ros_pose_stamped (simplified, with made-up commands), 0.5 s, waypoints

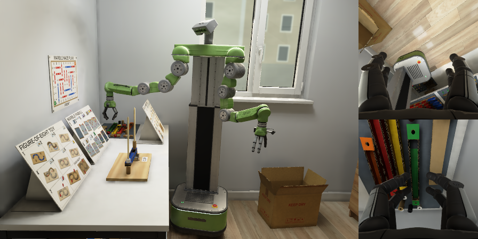R 23 -776 864, -1 0 -100, 21 -98 0, 34, tips 18 -25 146, 18 25 147, -18 25 147, -18 -25 147. L 246 397 790, 0 0 -100, 91 -41 0, 126, tips 18 74 147, 18 -74 147, -18 -74 147, -18 74 147. Base. Camera 2015 135 1350, -96 -16 -22, -17 98 4
right_pose: {position: {x: 0.0226, y: -0.7762, z: 0.8637}, orientation: {x: 0.994, y: 0.107, z: -0.004, w: 0.000}}
right_gripper: {position: 0.0338}
right_thumb: {thumb_x: 0.0183, thumb_y: -0.0250, thumb_z: 0.1464}
right_index: {index_x: 0.0184, index_y: 0.0248, index_z: 0.1466}
right_middle: {middle_x: -0.0184, middle_y: 0.0247, middle_z: 0.1469}
right_ring: {ring_x: -0.0184, ring_y: -0.0248, ring_z: 0.1465}
left_pose: {position: {x: 0.2457, y: 0.3965, z: 0.7901}, orientation: {x: -0.838, y: -0.545, z: 0.000, w: 0.001}}
left_gripper: {position: 0.1261}
left_thumb: {thumb_x: 0.0184, thumb_y: 0.0740, thumb_z: 0.1466}
left_index: {index_x: 0.0184, index_y: -0.0741, index_z: 0.1465}
left_middle: {middle_x: -0.0184, middle_y: -0.0741, middle_z: 0.1465}
left_ring: {ring_x: -0.0184, ring_y: 0.0741, ring_z: 0.1465}
base: {forward: 0.0000, left: 0.0000, turn_left: 0.000}

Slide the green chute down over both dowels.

right_pose: {position: {x: 0.0201, y: -0.7691, z: 0.7927}, orientation: {x: 0.995, y: 0.100, z: -0.003, w: -0.002}}
right_gripper: {position: 0.0337}
right_thumb: {thumb_x: 0.0183, thumb_y: -0.0252, thumb_z: 0.1464}
right_index: {index_x: 0.0184, index_y: 0.0248, index_z: 0.1471}
right_middle: {middle_x: -0.0184, middle_y: 0.0244, middle_z: 0.1468}
right_ring: {ring_x: -0.0184, ring_y: -0.0247, ring_z: 0.1468}
left_pose: {position: {x: 0.2458, y: 0.3965, z: 0.7901}, orientation: {x: -0.838, y: -0.545, z: 0.000, w: 0.000}}
base: {forward: 0.0001, left: 0.0001, turn_left: 0.000}
